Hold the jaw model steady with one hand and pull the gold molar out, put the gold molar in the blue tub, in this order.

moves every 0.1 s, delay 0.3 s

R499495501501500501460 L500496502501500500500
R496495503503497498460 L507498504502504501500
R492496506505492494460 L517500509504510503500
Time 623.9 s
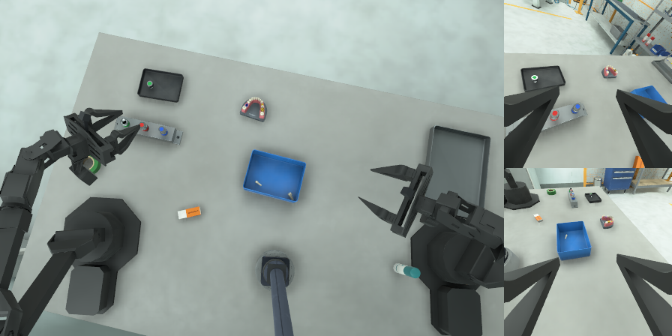C580 R571679270426555539550504587066 L433678304564551558576469444066

R489496509508488490464 L529503514505516505500
R487495511509486488500 L536505518506520506500
R486496511509486488500 L540507520506521506500
R485496510509485487500 L542509521506522506500
R485497510510484487500 L542510521506522506500
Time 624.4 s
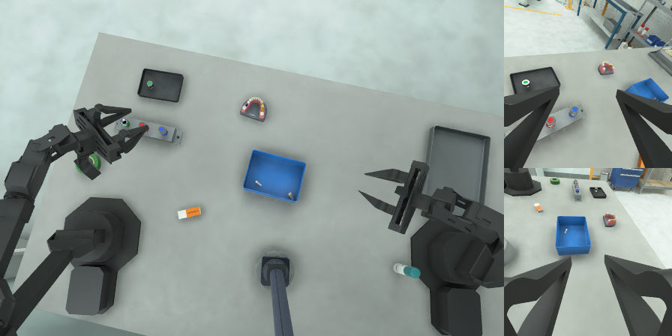C580 R569681272428561535539493592029 L441681307569553549568474432066

R485497511510484487500 L543512521505523506500
R485497512510484486500 L542512520505523506500
R485496512510485486500 L542512518505524507500
R485496512510485486500 L542512518506524507500
R485497511510484487500 L543511518506524507500
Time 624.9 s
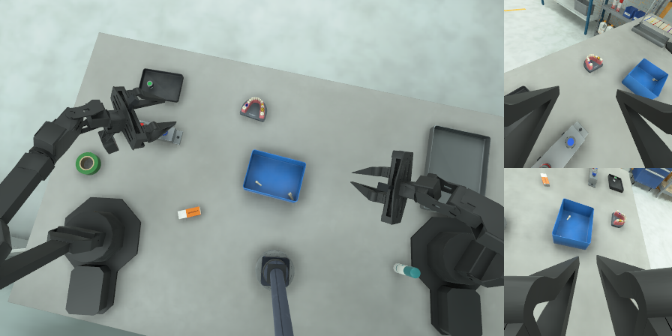C580 R563682275435571527515476596020 L457688314576558529545485412066

R486498511510484487500 L543510519506524507500
R485498511510484486500 L543509519506524507500
R485498511510484486500 L543510519506524507500
R484498511510484486500 L542512520505523507500
R485498511510484487500 L542513520505523507500
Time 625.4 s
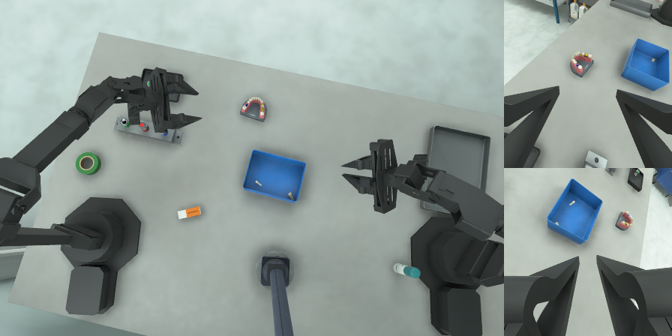C580 R559684279445580524488465593020 L473695320575565507514493401066

R486498511510484487500 L541514520505523507500
R486497511510484486500 L539515519506524506500
R486496511510484486500 L536517517506523506500
R485496511509485488500 L530517514505518504500
R484497511508488490500 L522516512
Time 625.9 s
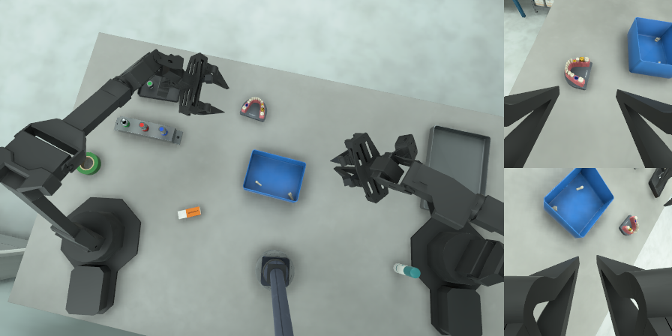C580 R554686282458588523460459582020 L489703328567573487483498402066

R486497510506492493500 L515510509503505500500
R490496507505495497500
L505496505
hold
R495492503
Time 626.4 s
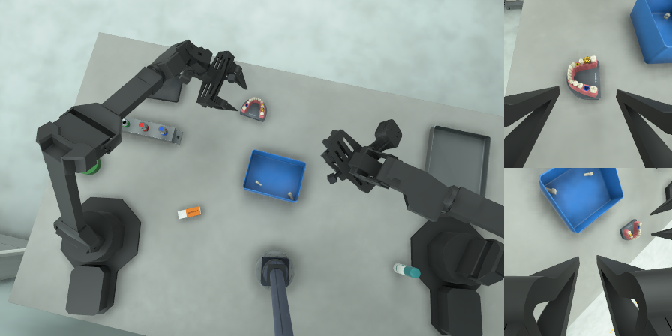C580 R550688286468591525442460571020 L497711331561577479467500405066

L506500502502499498500
L509511500502498498500
L512521497501497498500
L515527494500496498500
L519523495500496498500
L522514499501497498500
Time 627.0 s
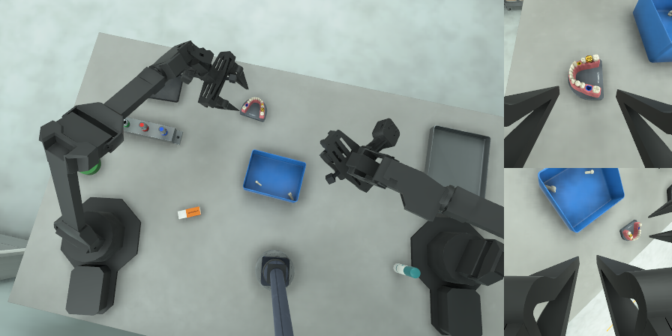C580 R550688286468591525442460571020 L498714331561576480468501405066

L522506500
L521500501502499498500
L518496502
hold
hold
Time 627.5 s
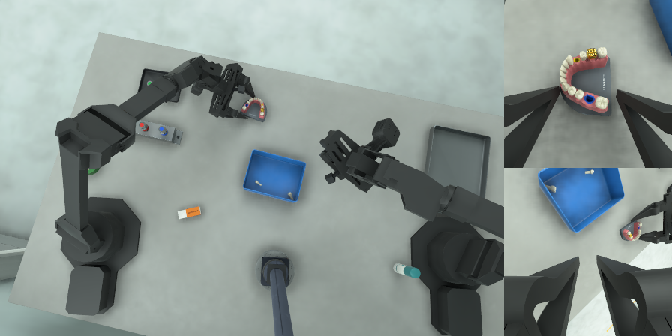C580 R550688286468591525442460571020 L504724329562576482472500404066

hold
L510495499
L512495496502503498500
L514495494501504497500
L515494493501505497500
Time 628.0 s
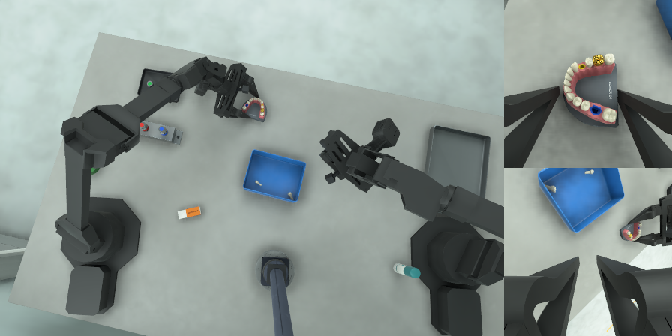C580 R550688286468591525442460571020 L506724330563576483473501404066

hold
hold
hold
L511495493501502498460
L511495494501502498460
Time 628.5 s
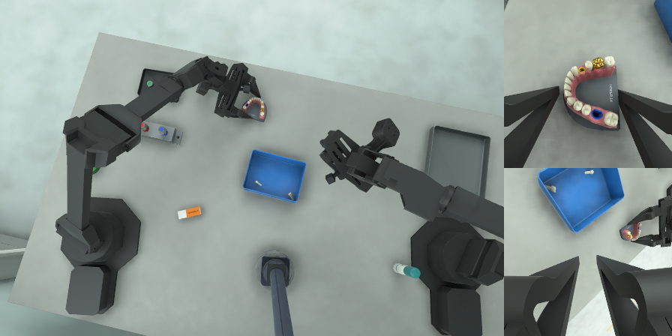C580 R550688286468591525442460571020 L507724330564575482471501404066

L510495494501502499460
L507495496501501499490
L505495500501500499490
L504495501501500499490
hold
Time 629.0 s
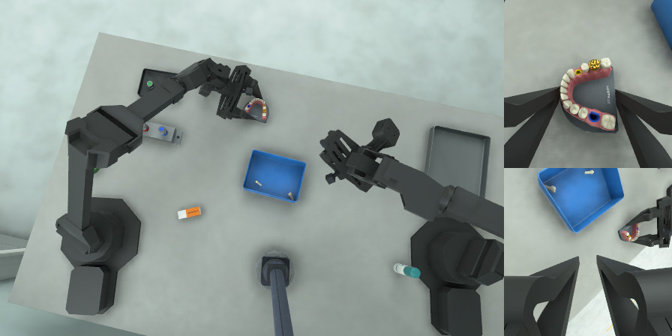C580 R550688286468591525442460571020 L509724328564575480469501405059

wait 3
R493495508504494498500 L509480496502499499500
R490499514507488494500 L516468491503497498500
R488501518510484491500 L531464485503493498500
R488502520510483490500 L545465482504490496500
R487502520511482490500 L553476482503488497500
R487503521510482490500 L554488482503487498500
R487503521510482490500 L547494486503488498500
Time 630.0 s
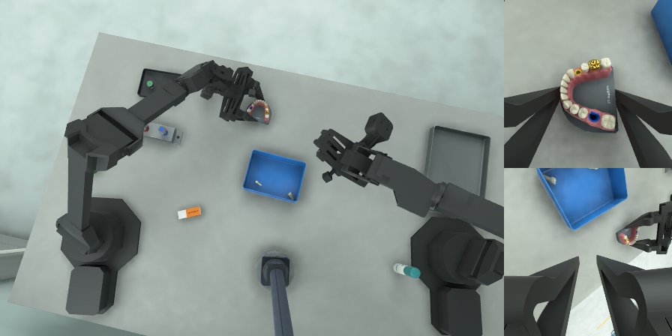C580 R548690289472592527430461560020 L513721325564575483475500403059

R487503521510482490500 L538501491503489498500
R488502521511482490500 L523509495
R488501521511482490500 L510512499502496499500
R488501521511482490500 L502512500501498500500
R487502521511482491500 L496515498500500502500
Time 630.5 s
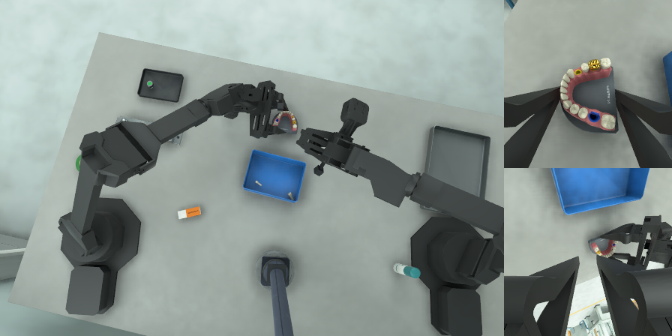C580 R544695297480592532412468535020 L530722317565575494491500400059

R487503520511482491500 L495516497
R486503520511482491500
R486504519511482491500
R487506517511482490500
R490510514510483490500
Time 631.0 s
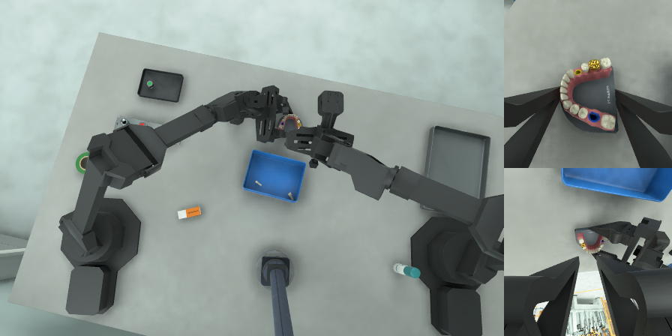C580 R541699304485591540402481507020 L532723317567574496494500400059

R492512512509484491500
R492508512508488494500
R491503513506493499500
R493499511504497501500
hold
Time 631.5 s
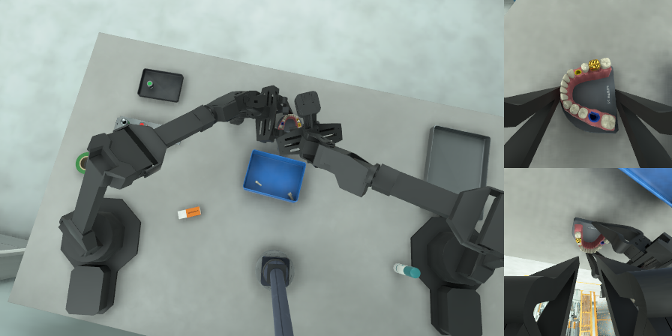C580 R538706310489588547402497482020 L532723317567574496494500400059

R495491507
hold
R496491505502500502500
R501496509499503504500
R506501514497507505500
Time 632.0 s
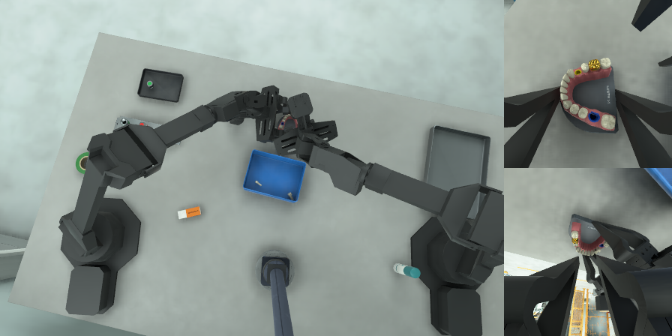C580 R537708312489587549402499478020 L532723317567574496494500400059

R511507517495509506500
R513512517494510505500
R509512512
R505511507
R501508503
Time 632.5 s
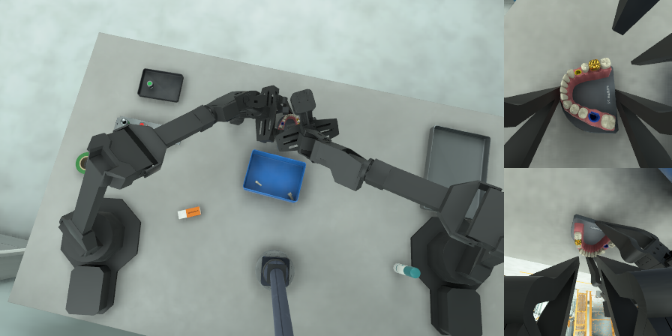C580 R540711315489588545401496485020 L532723317567574496494500400059

R500506502
R500503502
hold
hold
hold
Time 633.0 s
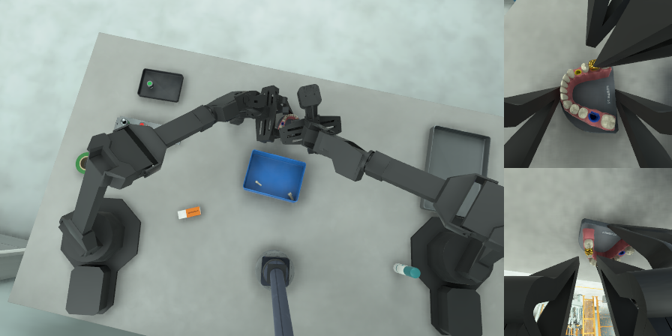C580 R542716316489590543401493489020 L532723317567574496494500400059

R498498502502500502500
R497499501
R495499502502499502500
R493498502502499502500
R493497502502499502500
R494495502
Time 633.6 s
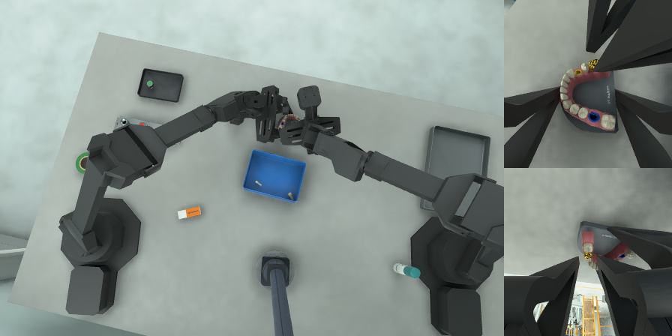C580 R542717317488589544401492490020 L532723317567574496494500400059

hold
hold
R500497502501500501500
R503499502500501501500
R504500501
hold
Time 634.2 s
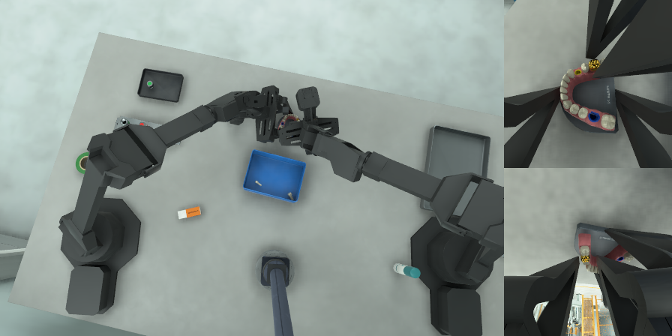C580 R541718317488589544401492489020 L532723317567574496494500400059

hold
R500496502
R499495502
R496492504501499502500
R493488506502498503500
hold
R493487507
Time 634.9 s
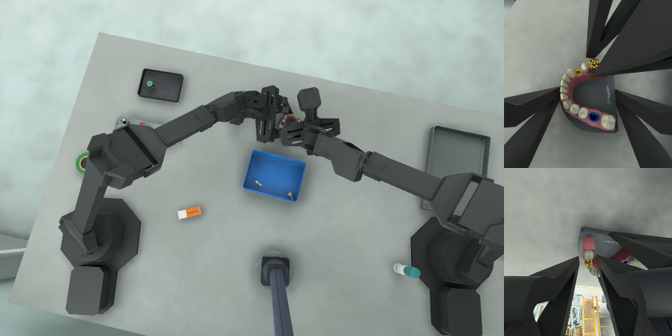C580 R542719317488589543401492490020 L532723317567574497494500400059

hold
hold
R495489505501500503500
R496489506500501503500
hold
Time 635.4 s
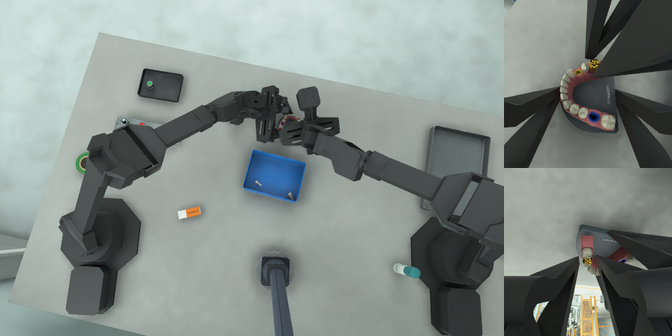C580 R541719317487589543401491488020 L532723317567574497494500400059

R497489506501501502500
hold
hold
R496491504502500502480
hold
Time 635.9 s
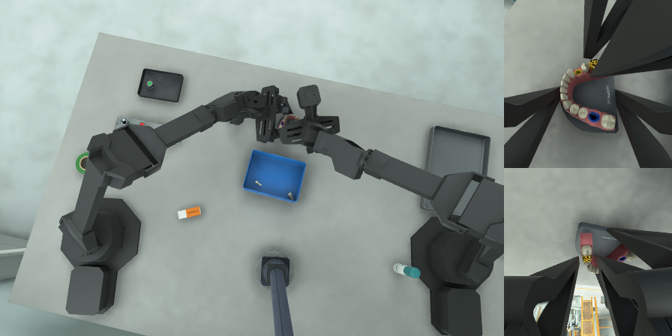C580 R541718317487590542401491489020 L532723317567574497494500400059

hold
hold
hold
hold
R493478505503500504500
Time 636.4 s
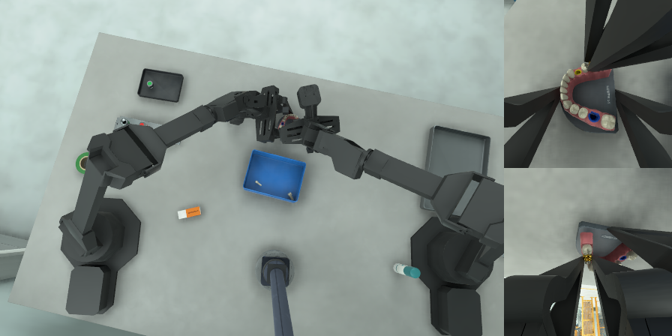C580 R541718318487590542401490489009 L532723317567574497494500400059

R491467507505500505500
R490462508506500506500
R490460508
R491459508
R491459508
R492463507505499506500
R495470505
R498476502502500503500
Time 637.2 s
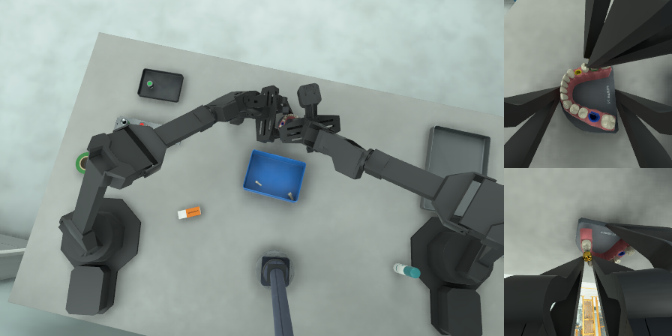C580 R541715318486589543401490490009 L532723317567574497494500400059

R499477502
hold
R497478503502500503500
hold
hold
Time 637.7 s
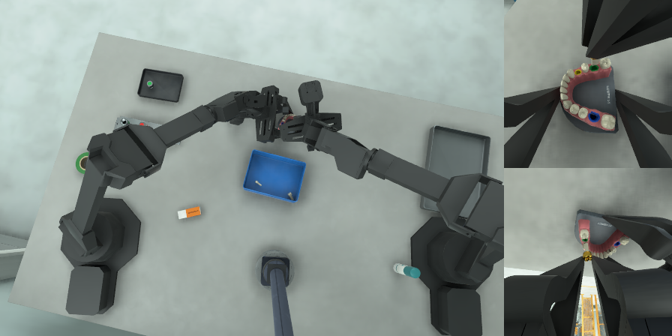C580 R541712318486589543401490489009 L532723317567574497494500400059

R498472499503500503500
R498465493503499503500
R494457482502495502500
R487455470501489502500 L496512497
R477463458500483501500 L499492498501503501500
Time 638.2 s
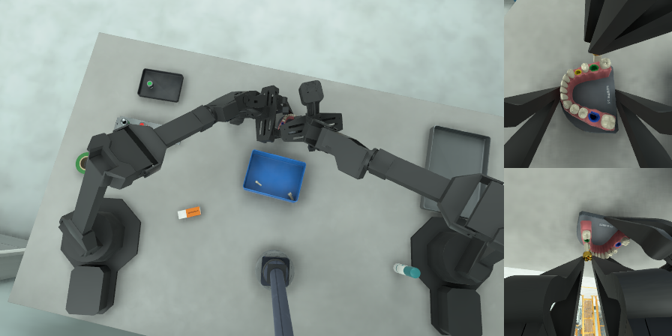C580 R541710317486589543401490489009 L532723317567574497494500400059

R468473450499480501500 L500472501502505498500
R462485446498478500500 L487466507503509497500
R459492445498478500500 L472465516503512497500
R458494446498478500500 L459471528503513496500
R460499450498479501500 L451483534502513497500
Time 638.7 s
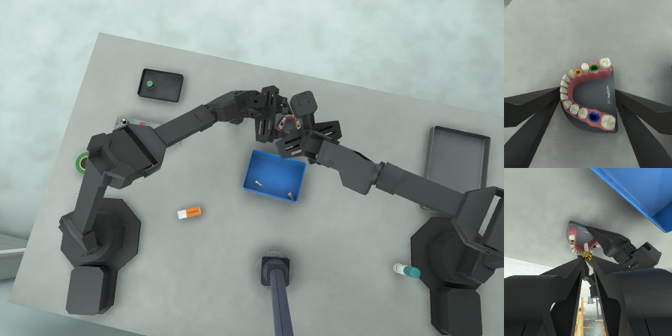C580 R533703301480591537406492468009 L531723316565575493489500401059

R469516460498482500500 L455491531501511498500
R479530473498487500500 L465496523501510498500
R487534487 L480504511
R495532495 L491510503500504499500
R498524499 L498507500
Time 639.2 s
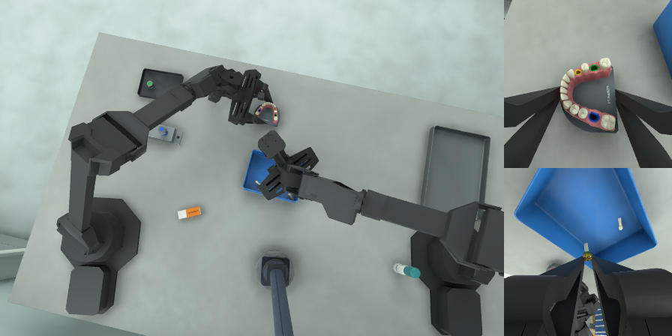C580 R520708282473592527418493443009 L513721326564575482472501404059

R499516500
R499509500
R499502501
hold
hold
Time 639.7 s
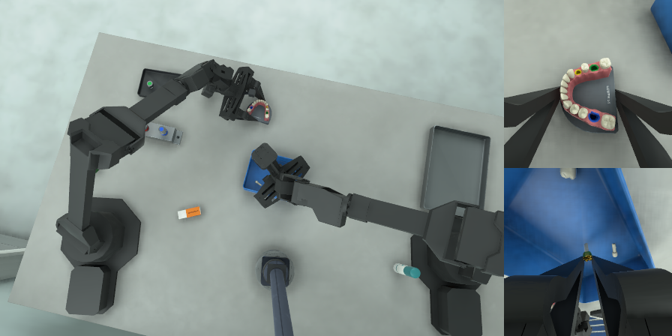C580 R519719281473593525419492442009 L510724327564575480469501405059

R500499500501500501515 L501502498500501500510
hold
L501502498
hold
R496485500501499502500 L502494497501502500500
R493465500502500504500 L503479496502502499500
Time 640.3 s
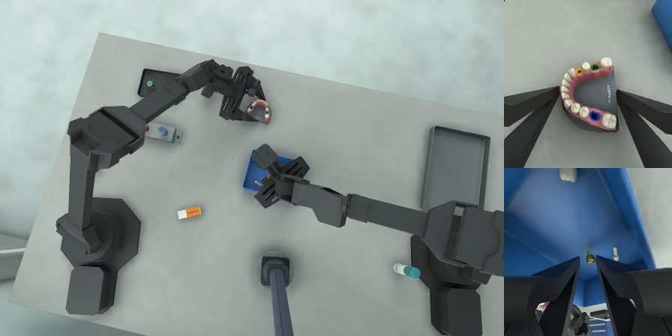C580 R520720281473593526419492442024 L510724328564574480470501405066

R493444499 L502464497503502498500
R495423497503500506500 L500447500505503497500
R504418491 L497435504
R517426484502500504500 L495434506
R523439479 L495438508
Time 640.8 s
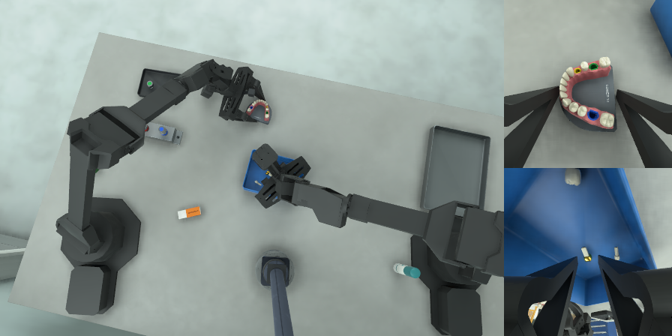C580 R520715281474593526419493442024 L510722327563575479469500405066

R525452478 L495445507
R519465482 L497454505
R511475490 L499464504
R505482495
hold
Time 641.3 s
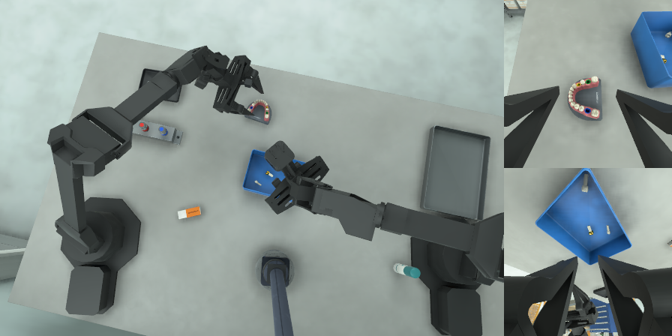C580 R527694275472592527419493442024 L507706327563575479468501405066

hold
hold
hold
hold
hold
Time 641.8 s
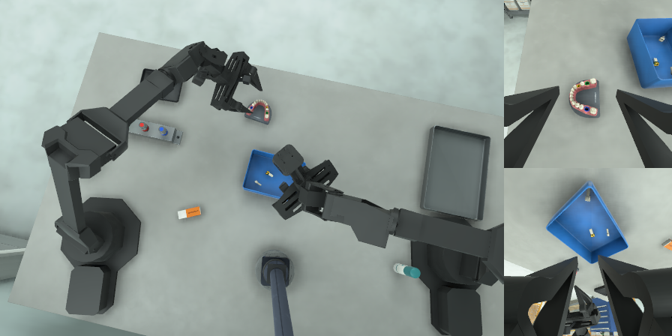C580 R529692273473592527419493442024 L507704327563575479467501405066

hold
hold
hold
hold
hold
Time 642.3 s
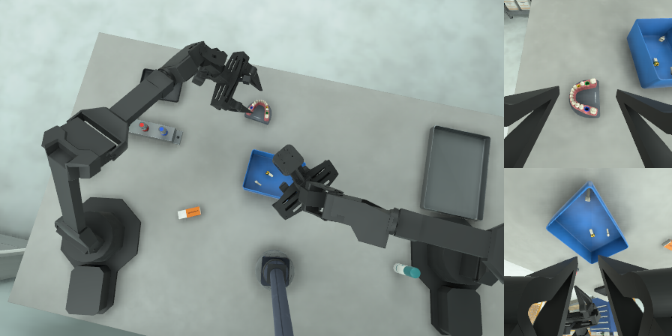C580 R529692273473592527419493442024 L507704327563575479467501405066

done
